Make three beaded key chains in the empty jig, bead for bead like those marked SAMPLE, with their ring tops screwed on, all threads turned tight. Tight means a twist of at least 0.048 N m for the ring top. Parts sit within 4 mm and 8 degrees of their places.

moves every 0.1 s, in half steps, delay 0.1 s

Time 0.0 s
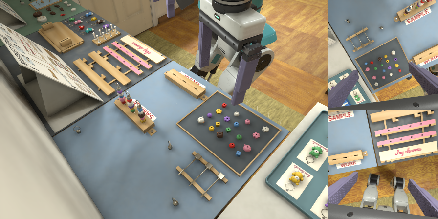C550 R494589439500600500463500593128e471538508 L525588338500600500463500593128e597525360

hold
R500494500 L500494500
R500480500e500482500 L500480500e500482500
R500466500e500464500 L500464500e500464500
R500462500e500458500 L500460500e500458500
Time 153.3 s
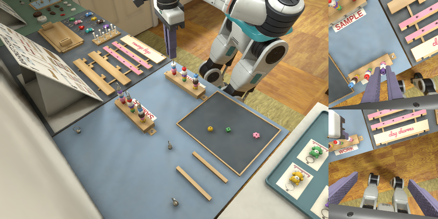C550 R511580453500600500471500596128e494529524 L499615404500600500464500593014e562566369

L504510501
L509518502
L506518501
L504514499
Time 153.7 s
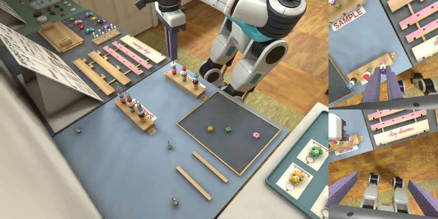C550 R511580453500600500471500596128e494529524 L500618405500600500464500593014e564567368

L502510500
L500508500
L500506500
hold
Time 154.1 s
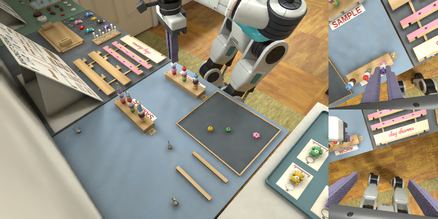C550 R511580453500600500471500596128e494529524 L500620404500600500464500593014e564567368

hold
hold
L500508500
L500518500
L500520500
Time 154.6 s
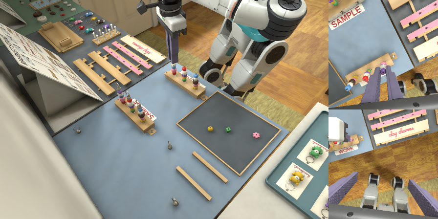C550 R511580453500600500471500596128e494529524 L500621404500600500464500593014e564568368

L500514500500500500511
hold
L500502500
hold
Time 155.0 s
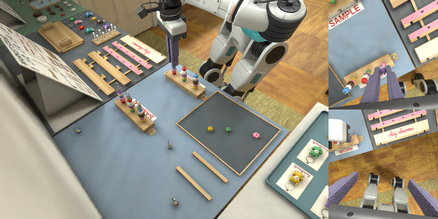C550 R511580453500600500471500596128e494529524 L500624404500600500464500593025e565569368

hold
hold
L500480500
L500456500e491476498
L500432502e490454494
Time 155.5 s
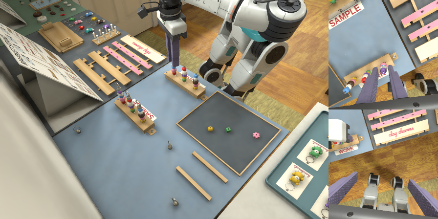C550 R511580453500600500471500596128e494529524 L500622404500600500464500593025e565569368

L500418500e488438494
L500428500e491440496
L502450500e494464499
L500476500e496486501
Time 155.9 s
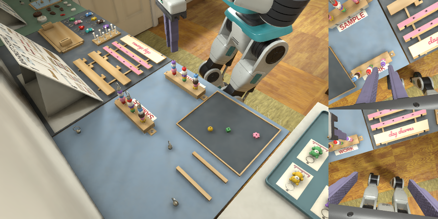C550 R511580453500600500471500596128e494529524 L500607405500600500464500593025e563557367

hold
L500500500
hold
B501500499
B509500494
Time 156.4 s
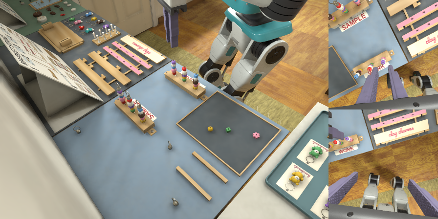C550 R511580453500600500471500596128e494529524 L500603405500600500464500593025e562555367

B524500484
B539499474
B548498468
L496502501 B548499468
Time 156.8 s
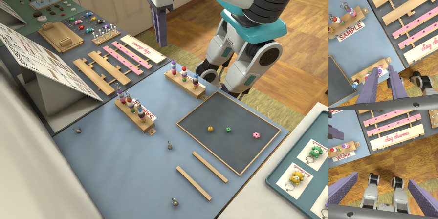C550 R497580455500600500477500597128e482529528 L483603407500600500470500595025e539555366

R500500502 B541499472
B528499481
R504498499 L504498499500500500500 B512500492
hold
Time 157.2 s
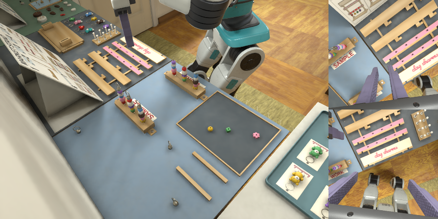C550 R478580458501600500484500599128e471530531 L461604411501600500477500597025e518555366

hold
hold
hold
hold
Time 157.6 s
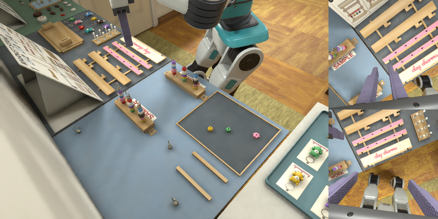C550 R480580458500600500484500599128e472529531 L462603411500600500477500597025e519555366

hold
L493488489e502484498
L484480475500496500500e505474495
L472488457507472503500e516482488
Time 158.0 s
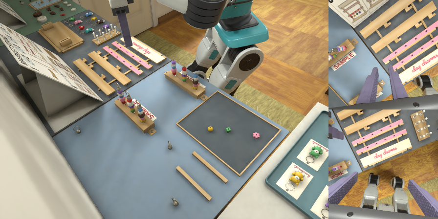C550 R479580458500600500484500599128e472530531 L461602409500600500476500597025e519552365

L462506441513448505506
L452520423514436509500
L441528413513432511500
L437530406513432511500
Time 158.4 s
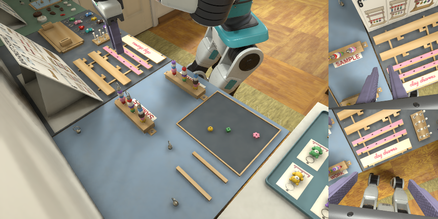C550 R479580458500600500484500599128e472529531 L453603398496600507446491584025e523553363

L437530404511432514500
L436532402508432517500
L434532400504432518500
L437540404504432518500
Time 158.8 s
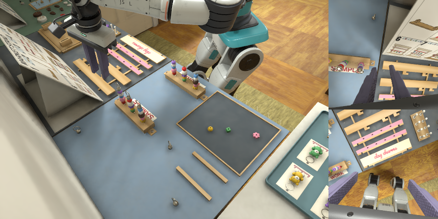C550 R479580458500600500484500599128e472529531 L440610376481598511413479545031e526556361

L440550407503430520500
L447560414499432521500e497518503
L454564426496438517500
L466552448495454513500
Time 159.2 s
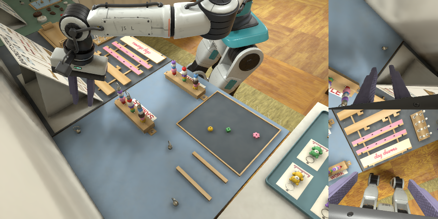C550 R479580458500600500484500599128e472529531 L427621356466594499406466496031e525560362

L478538468496470511500
L488518484497484507500
L497506497
hold
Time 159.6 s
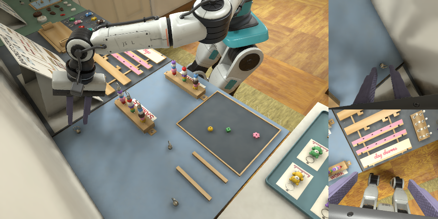C550 R479580458500600500484500599128e472529531 L422629347461591488413459473031e523564364

hold
L492516500500502500500
L484532500500504500500
L483536498
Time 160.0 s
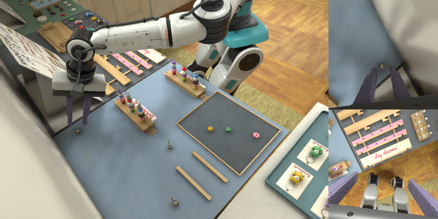C550 R479580458500600500484500599128e472529531 L421630347461591488413459473031e522564365

L485530497500502500500
L489524498
L491520498
L495512497
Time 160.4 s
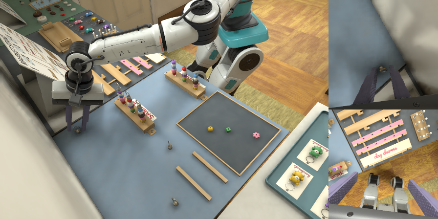C550 R479580458500600500484500599128e472529531 L418638347461591489412460475031e517568369

hold
L500500500
L500500500500500500486
hold
hold
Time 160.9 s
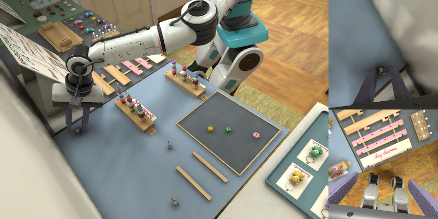C550 R479580458500600500484500599128e472529531 L417639347461591489412459475031e517568370

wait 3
L500500500500500500494
hold
hold
L500480500
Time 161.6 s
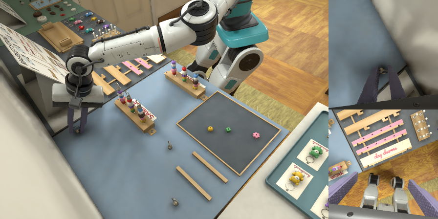C550 R479580458500600500484500599128e472529531 L417639347461591489412459475021e517568370

L500454502
L502424502
L509404504
L527400520500508500500e536458467
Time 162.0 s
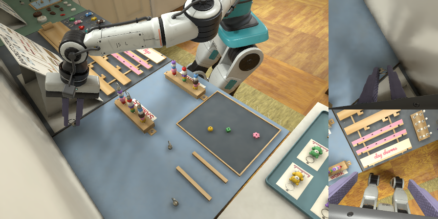C550 R479580458500600500484500599128e472529531 L418627347461591489412459475021e518565368

L552412537500520500500e558464456
L574440555502528500500e578480453
L589464566503534497500e587488458
L596476570502536498500
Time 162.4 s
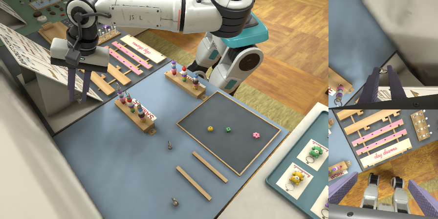C550 R479580458500600500484500599128e472530531 L433609358459591496409458492021e535557357

L596480570502538498500
L597480572503538497500
L597480572503536497500
L599482572502536498500
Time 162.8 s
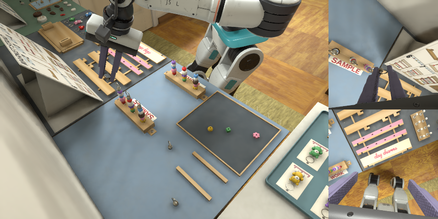C550 R479580458500600500484500599128e472530531 L454604373459591507411459517021e554554351

L599482572502536498500
L599480572502536498500
L598484570502536498500
L598496570503538497500
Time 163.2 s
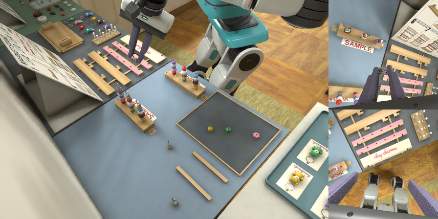C550 R479580458500600500484500599128e472530531 L476600389463591517418459540021e571550351

L596514570503540497500
L587538564502538500500
L574554555502536500500
L552550539502528498500
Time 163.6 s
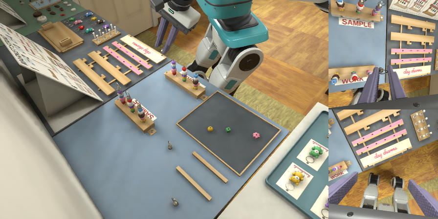C550 R479580458500600500484500599128e472530531 L493605401468591526430459559021e582547353

L532538523502516498500
L514520509502508500500
L504506501
hold
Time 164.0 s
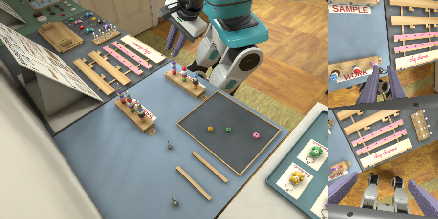C550 R479580458500600500484500599128e472530531 L499612405472591530437459566021e586545354

L500500500
L500502500
L502510500498500498500
L502518500496502499500
L502518500
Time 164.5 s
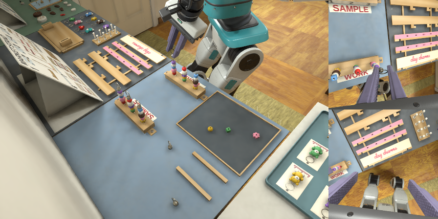C550 R479580458500600500484500599128e472530531 L499613405473592529437460567021e586545354

L502512500
L500510500
L500510500
hold
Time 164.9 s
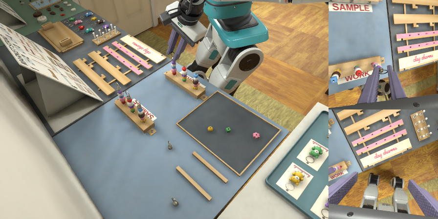C550 R479580458500600500484500599128e472530531 L500616405473592529438460567021e585545354

hold
hold
hold
L500502500500500500513
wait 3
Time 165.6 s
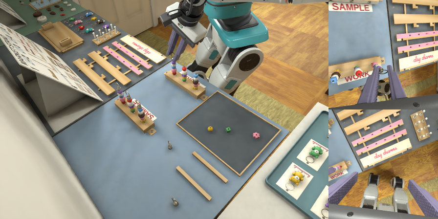C550 R479580458500600500484500599128e472530531 L500617405472592529438460567028e586545354

L500500500498500498500
L500504500489500488500
L500508500479500478500
L498508498474498475500
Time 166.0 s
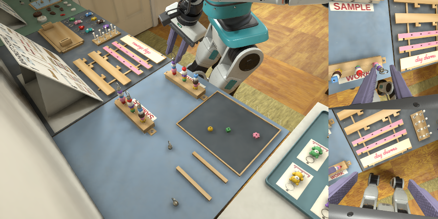C550 R479580458500600500484500599128e472530531 L500617405476594526436465569034e582546353

L500508498474498475500
L502508498476498475500e401528498
L502508498477498479500
L502504498485500487500
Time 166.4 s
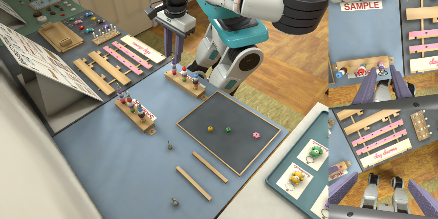C550 R479580458500600500484500599128e472529531 L500619405494600507431491572034e560554351

hold
hold
L500500500500500500483
hold
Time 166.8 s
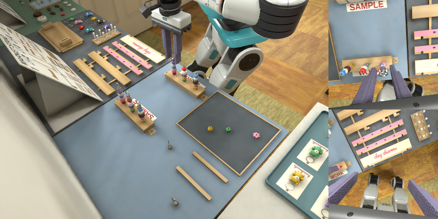C550 R479580458500600500484500599128e472529531 L500620404500600500431500572034e553556352

hold
hold
hold
hold
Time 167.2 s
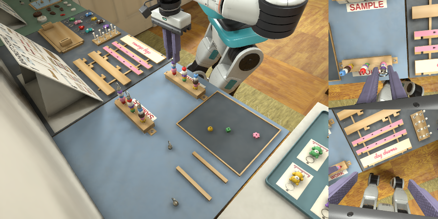C550 R479580458500600500484500599128e472529531 L500620404500600500431500572023e553556352

hold
L500500500500500500492
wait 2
L500500500500544500500
L500500500500588500500
L500500500500602500500
L500500500500604500500
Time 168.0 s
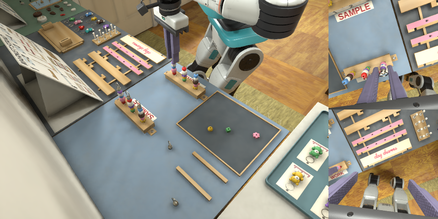C550 R479580458500600500484500599128e472529531 L500620405500600500458500591023e553556352

L500500500500604500500
L500500500500604500500
L500500500500604500500
L500500500500604500500
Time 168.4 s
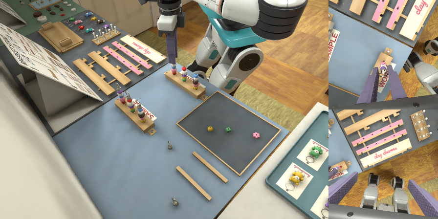C550 R479580458500600500484500599128e472529531 L500620405500600500535500594023e553556352

L500500500500604500500e502494498
L500500500500604502500
L500500500500602502500
L500500500500602500500
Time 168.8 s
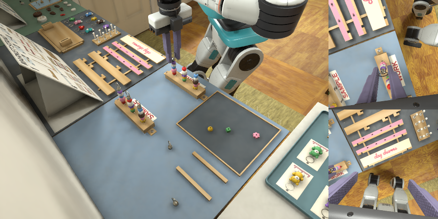C550 R479580458500600500484500599128e472529531 L500620405500600500595500531023e554556352

L498500500500604500500
L498500500500604500500
L500500500500604502500
L500500498500604502500
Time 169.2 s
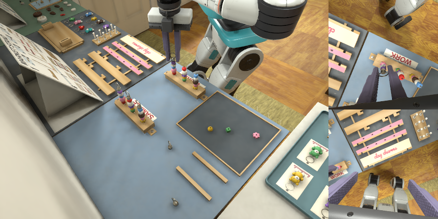C550 R479580458500600500484500599128e472529531 L500620405501600500593499464023e553556352

L500500500500604502500
L500500500500604500500e498492500
L500500500500604500500
L500500500502596500511
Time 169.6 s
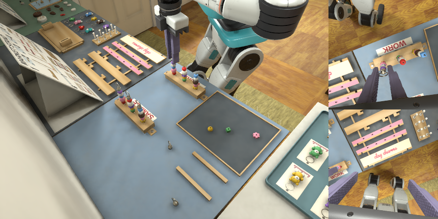C550 R479580458500600500484500599128e472529531 L500620405500600500539500408023e553556352

L500500500502560500500
hold
hold
L500500500500492500500
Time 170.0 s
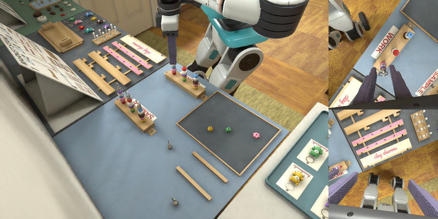C550 R479580458500600500484500599128e472529531 L500620405500600500494500400034e554556352

L500500500500452500500
L500500500500410500500
L500500500498392500500
L500500500498388500500
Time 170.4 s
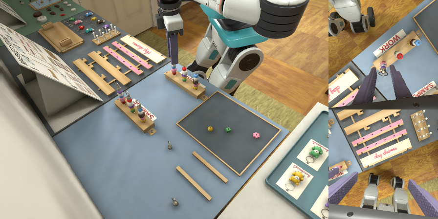C550 R479580458500600500484500599128e472529531 L500620405500600501529501404034e554556352

L500500500500388500500
L500500500500388500500
L500500500500388500500e498496500
L500500500500388500500
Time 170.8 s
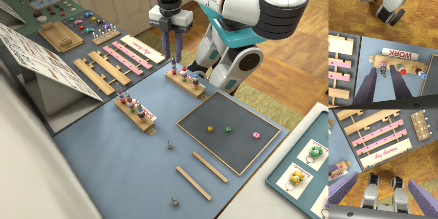C550 R479580458500600500484500599128e472529531 L500620405500600500591500459034e553556352

L500500500500388500500
L500500500500388500500
L500500500500388500500
L500500500500388500500
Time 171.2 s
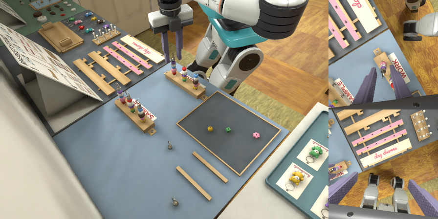C550 R479580458500600500484500599128e472529531 L500620405500600500591501542034e553556352

L500500500500388500500
L500500500500388500500e498496500
L500500500500388500500
L500500500500388500500
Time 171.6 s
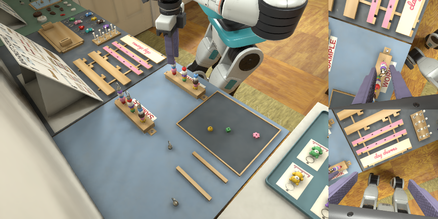C550 R479580458500600500484500599128e472529531 L500620405500600500528500596034e553556352

L500500500500388500500
L500500500500388500500
L500500500500388500500
L500500500500388500500e502492498
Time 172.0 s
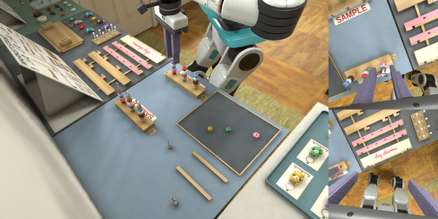C550 R479580458500600500484500599128e472529531 L500620405500600499446500584034e553557352

L500500500500388500500
L500498500500396502475
L500500500500436500500
L500500500500478500500
